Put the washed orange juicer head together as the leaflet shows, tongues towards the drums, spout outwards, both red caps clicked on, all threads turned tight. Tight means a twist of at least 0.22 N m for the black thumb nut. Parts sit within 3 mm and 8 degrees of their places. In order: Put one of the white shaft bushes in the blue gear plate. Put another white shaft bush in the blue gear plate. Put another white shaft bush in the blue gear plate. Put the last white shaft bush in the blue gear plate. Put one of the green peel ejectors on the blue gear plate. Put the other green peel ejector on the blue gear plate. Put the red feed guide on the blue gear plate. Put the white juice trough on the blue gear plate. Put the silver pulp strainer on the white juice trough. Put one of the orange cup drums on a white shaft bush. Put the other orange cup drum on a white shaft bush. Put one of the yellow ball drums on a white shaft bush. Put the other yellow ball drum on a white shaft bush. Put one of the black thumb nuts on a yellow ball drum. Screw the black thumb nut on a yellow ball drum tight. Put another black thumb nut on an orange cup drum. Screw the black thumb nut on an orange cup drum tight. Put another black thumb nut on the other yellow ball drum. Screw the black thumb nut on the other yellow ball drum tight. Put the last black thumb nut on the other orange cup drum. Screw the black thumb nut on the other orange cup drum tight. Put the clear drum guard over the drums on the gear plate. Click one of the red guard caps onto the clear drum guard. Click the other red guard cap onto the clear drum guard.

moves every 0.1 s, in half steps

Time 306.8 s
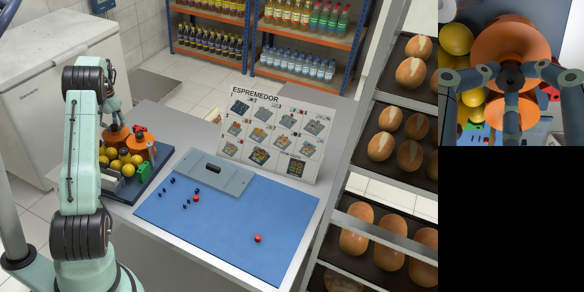C541 R395721530500600499586500550026t500478645i518510645m482511645e411625452

R500498500502610500500
R500498500502612500500
R500498500500610500500
R500498500500608500500
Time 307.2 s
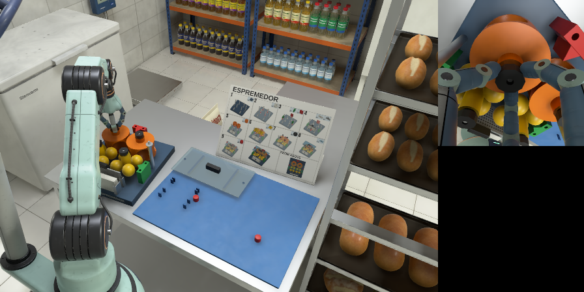C541 R395721530500600499595500469026t500479645i518510645m482511645e411625452

R500498500500610500500t500511495i484492492m516488491
R500498502500608500500t500504499i495497498m506496498
R500498502500600500500t500499500i501500500m499500500
R500500502500562500500t500497500i503501500m498501500
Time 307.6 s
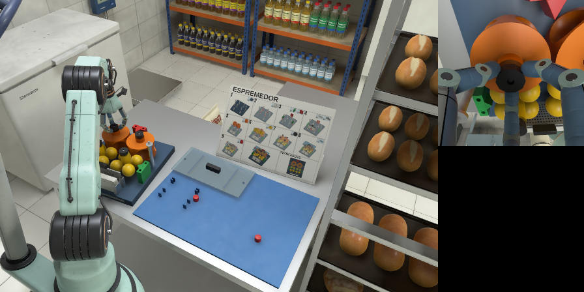C541 R395721530500600499548500412030t500477645i520511646m480513646e411625452

R500500500500522498500
hold
R498500500500500500500
Rt500501500m500499499
Rm500499499
